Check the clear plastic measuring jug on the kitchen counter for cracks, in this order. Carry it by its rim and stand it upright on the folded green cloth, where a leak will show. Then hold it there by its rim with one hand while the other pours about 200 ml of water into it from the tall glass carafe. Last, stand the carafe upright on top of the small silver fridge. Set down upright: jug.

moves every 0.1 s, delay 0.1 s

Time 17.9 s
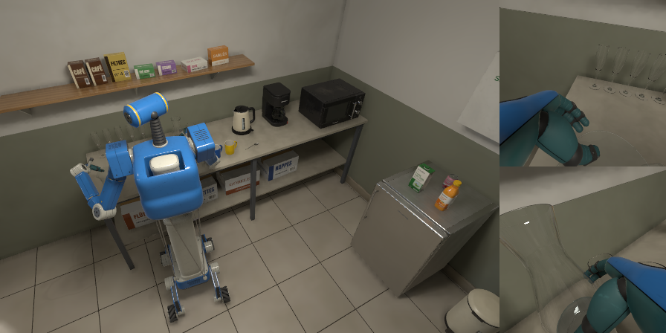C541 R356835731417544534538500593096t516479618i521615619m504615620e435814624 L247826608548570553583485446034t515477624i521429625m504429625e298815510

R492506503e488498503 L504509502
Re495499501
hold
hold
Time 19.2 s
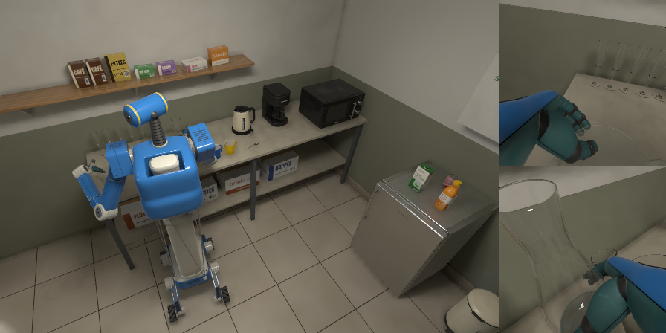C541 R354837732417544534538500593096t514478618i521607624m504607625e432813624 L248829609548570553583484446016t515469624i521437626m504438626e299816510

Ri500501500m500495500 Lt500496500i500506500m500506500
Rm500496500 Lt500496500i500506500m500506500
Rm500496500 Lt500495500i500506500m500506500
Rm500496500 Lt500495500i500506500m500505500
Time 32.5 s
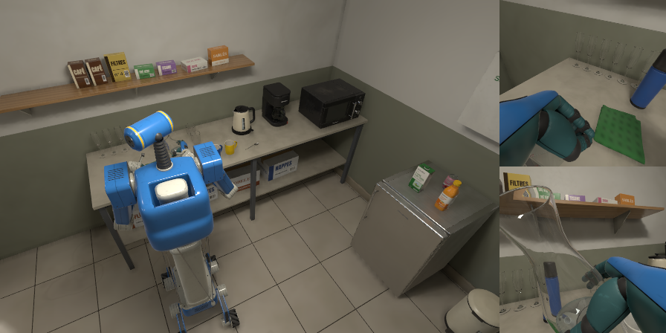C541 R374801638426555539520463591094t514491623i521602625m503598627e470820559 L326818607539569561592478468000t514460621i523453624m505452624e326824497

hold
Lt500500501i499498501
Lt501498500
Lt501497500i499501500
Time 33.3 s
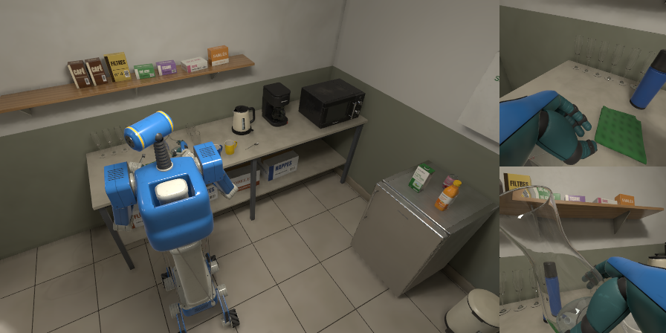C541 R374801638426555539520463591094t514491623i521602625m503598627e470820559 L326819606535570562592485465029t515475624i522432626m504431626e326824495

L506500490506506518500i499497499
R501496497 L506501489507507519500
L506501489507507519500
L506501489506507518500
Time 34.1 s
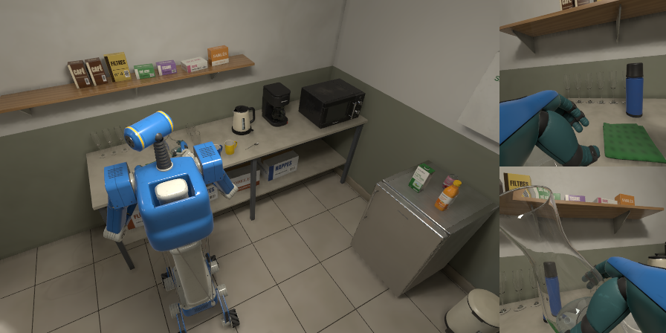C541 R374801638426555539520463591094t514491623i521602625m503598627e470820559 L329820600512572569582532452035t515478624i521429625m504428626e321822480

L506502489506507518500
L506502490507506518500
L506502489507507519500
Rt502519502i500482504m500481499 L506502489507507519500e495494483
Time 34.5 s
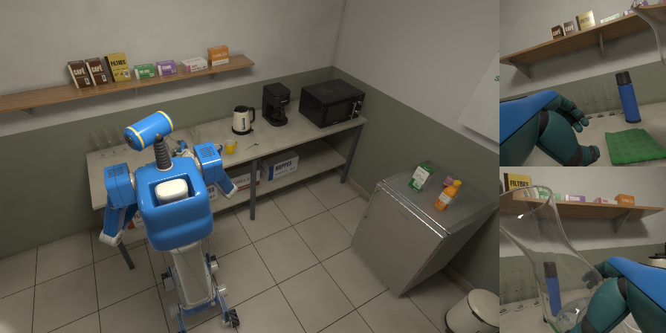C541 R374801638426555539520463591094t514491623i521602625m503598627e470820559 L331822597500567574565557449035t515478624i521429625m504428626e320820470

L506503489506506519500e495494485
L505503489505505519500
L504503488504504520500
L503504487503502520500
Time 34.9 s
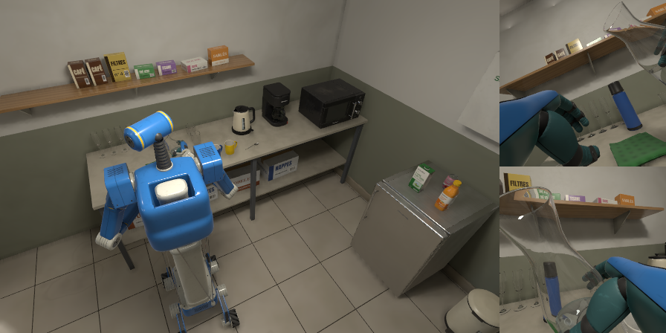C541 R374801638426555539520463591095t515491623i520604625m502597627e470820559 L333823593489561579544574449035t515478624i521429625m504428626e319818464

L501505486501500520500
L499505486500498520500
L497505486498495520500
L497506485497493520500
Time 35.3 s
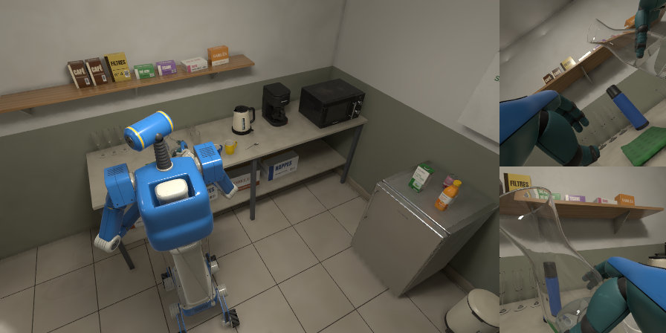C541 R374801638426555539520463591095t515491623i520604625m502597627e470820559 L332826588471556578523583449035t515478624i521429625m504428626e320817460

L494507487497493518500
L489508491497493518500
Rt500520502m502482499 L483509500498494514500
L480507509
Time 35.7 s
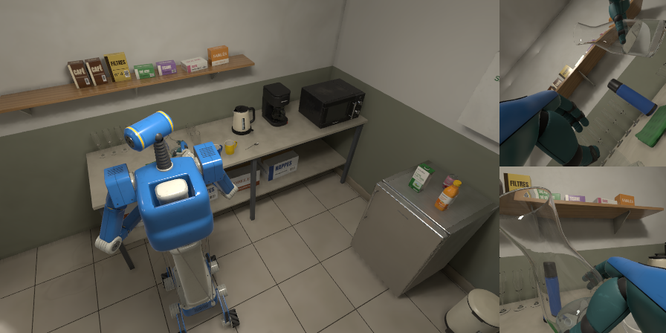C541 R374801638426555539520463591095t515491623i520604625m503597627e470820559 L327829585452550572509585447035t515478624i521429625m504428626e321817459

L478505513
L480503513e488500513
L483502511e489500512
L485501510500500500500e490500511
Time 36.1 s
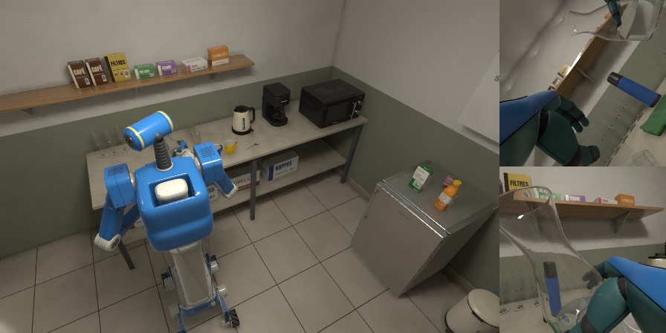C541 R374801638426555539520463591095t514491623i521604625m503597627e470820559 L319831591451549572508585447035t515478624i521429625m504428626e317817464

L486501509
L487501509
L489500506
L494499503
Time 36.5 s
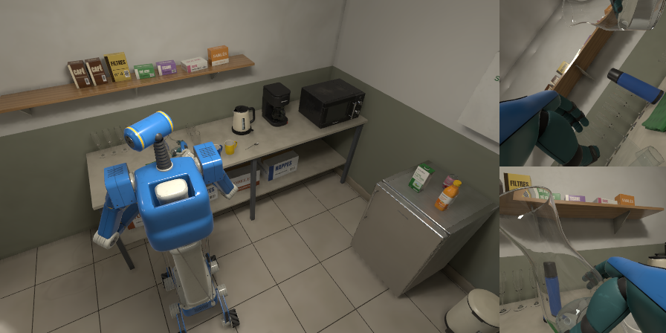C541 R374801638426555539520463591095t514491623i521604625m503597627e470820559 L314832595451549572508584447035t515478624i521429625m504428626e315817467

hold
hold
hold
hold
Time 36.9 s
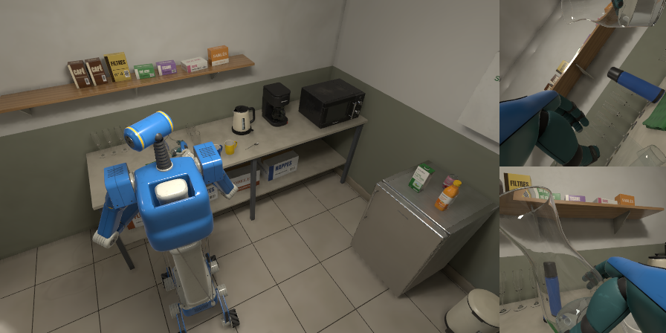C541 R374801638426555539520463591095t514491623i521604625m503597627e470820559 L313832595451549572508584447035t515478624i521429625m504428626e315817468

Lt500496500i500504500m500506499
hold
Lt500496500i500504500m500506499
Lt500497500i500504500m500505500
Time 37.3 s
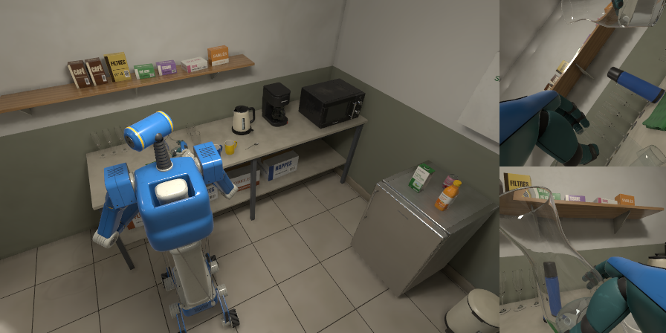C541 R374801638426555539520463591095t514491623i521604625m503597627e470820559 L313832595451550572508584447026t515475624i521432625m504434625e315817468

Rt499520502i500479504 Lt500497500i500504500m500504500
Lt500497500i500504500m500504500
Lt500497500i500505500m500505500
Lt500497500i500505500
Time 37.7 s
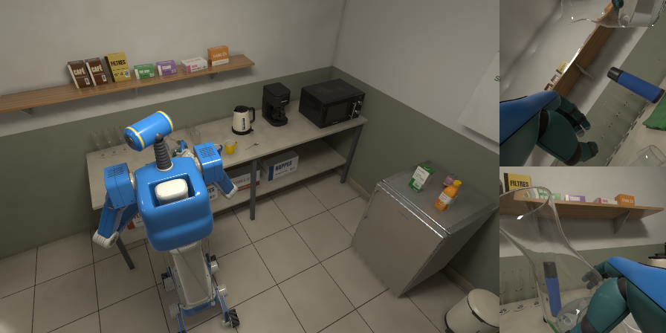C541 R374801638426555539520463591094t513491623i521602625m503597627e470820559 L313832595451550572508584447018t515471624i521437625m504439625e315817468

Lt500497500i500505500m500505500
Lt500502500i500505500m500505500
Li500505500m500505500
Li500505500m500505500
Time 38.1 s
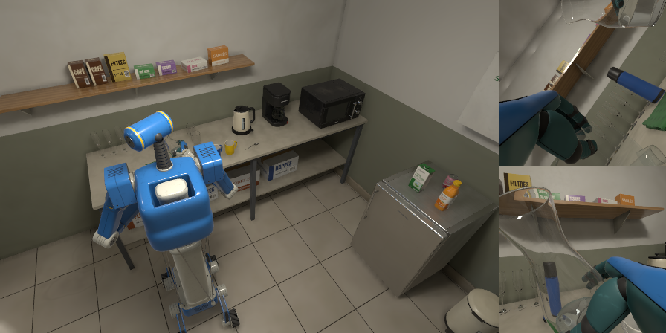C541 R374801638426555539520463591094t513491623i521602625m503597627e470820559 L313832595451550572508584447012t515471624i521444625m504445625e315817468

Li500505500m500504500
Lt500496499i500502499m500501499
Lt501486497i500507497m501503498
Lt502476493i499513494m501507496
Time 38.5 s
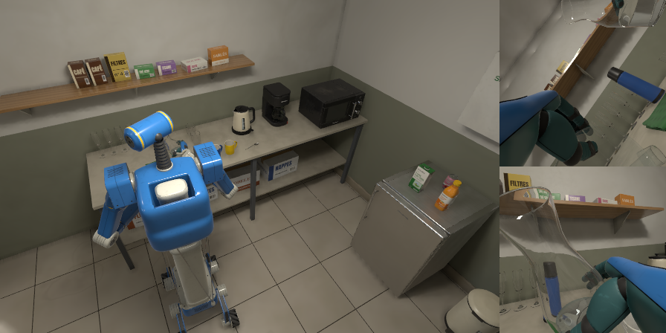C541 R374801638426555539520463591094t513491623i521602625m503597627e470820559 L313832595451549572508584447008t515470624i521448625m504447625e315817468

Lt503472488i499516491m501509495
Lt503477490i499515492
Rt501520502i500482504 Lt503476489i499517492m501510495
hold
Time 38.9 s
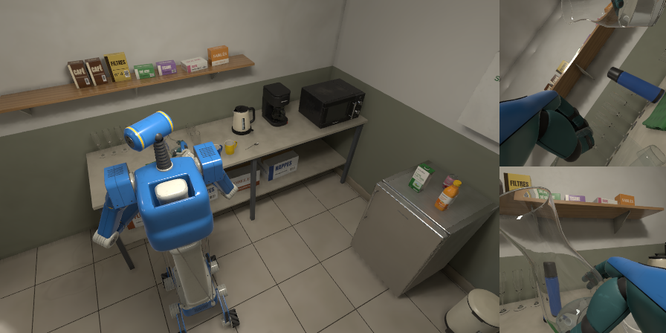C541 R374801638426555539520463591094t513491623i521602625m503597627e470820559 L313832595451549572508584447000t515462622i520451623m505449624e315817468

L500498498
L496495499499500497500
L491491501498500492500
L485486503496499487500
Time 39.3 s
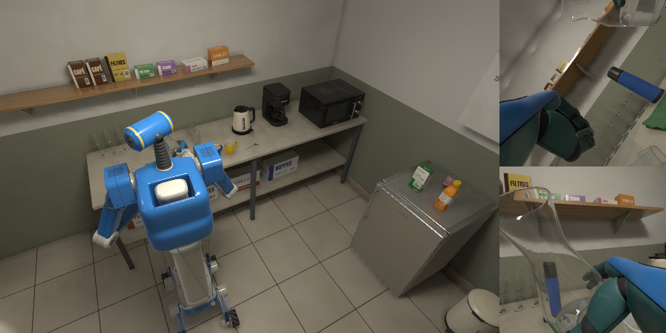C541 R374801638426555539520463591096t513490623i521605624m503597627e470820559 L312831595453552571511583446000t515463622i521452624m507449624e314817467

Rt502520502i500478504 L481483504495499484500
L479481504495500482500
L477481504495500481500t504475489m498510495
L475483505495500481500
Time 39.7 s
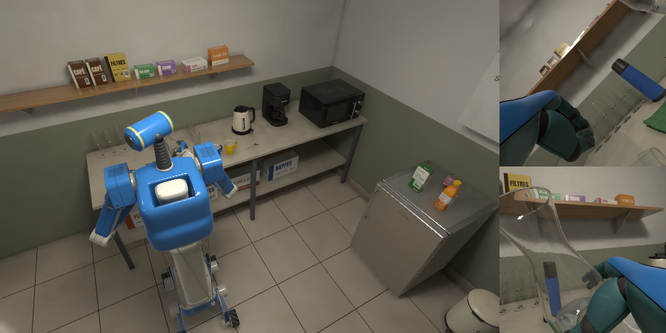C541 R374801638426555539520463591094t514491623i521601625m503597627e470820559 L305826597466566567530575441000t515463622i521452624m506449624e308814469

L475485505495500481500
L474487505495500481500e464476511
L474489505495500481500
L474490506495500481500
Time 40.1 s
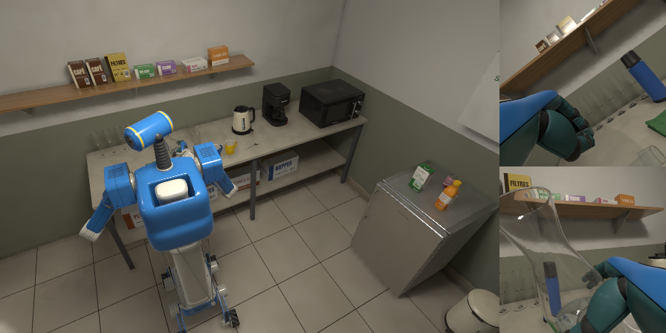C541 R374801638426555539520463591093t514491623i521601625m503597627e470820559 L295822600484576562546562436000t515463623i521452624m504450624e295806472

L473492506494500481500
L473494506494500481500
L472496506495500481500
L473498506495500480500
